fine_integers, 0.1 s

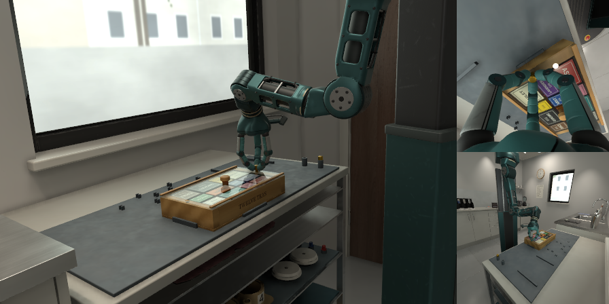R 402 117 82, -2 -1 -100, -78 63 0, 10, tips 0 -14 152, 11 6 152, -11 6 152. Base. Camera -572 655 381, 88 -41 -22, -43 -90 -6
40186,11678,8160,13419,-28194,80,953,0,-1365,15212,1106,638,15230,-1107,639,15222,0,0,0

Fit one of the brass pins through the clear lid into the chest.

40196,11682,7860,13423,-28206,81,0,0,-965,15012,606,338,15030,-607,339,15022,1,-2,3
